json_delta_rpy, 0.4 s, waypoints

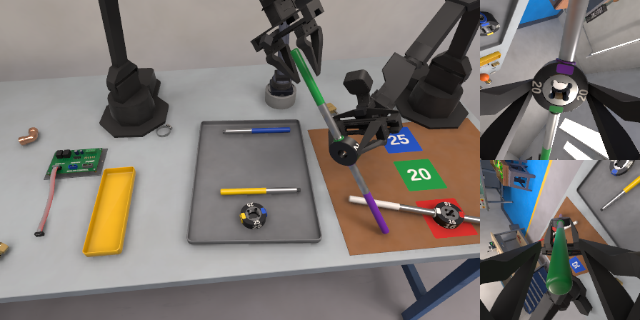R 332 -7 318, 43 49 -76, -50 -57 -65, 48. L 405 78 185, 77 -63 2, 53 66 54, 59. Camera 839 -132 647, -67 -1 -75, 2 100 -2

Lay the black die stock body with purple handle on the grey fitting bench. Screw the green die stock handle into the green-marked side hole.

{"right": {"position": {"x": -1.3, "y": -0.8, "z": -1.3}, "rotation": {"roll": -28.3, "pitch": -14.4, "yaw": 42.2}}, "left": {"position": {"x": 0.0, "y": 0.0, "z": 0.1}, "rotation": {"roll": 0.2, "pitch": -0.2, "yaw": 0.0}, "grip": 0.75}}
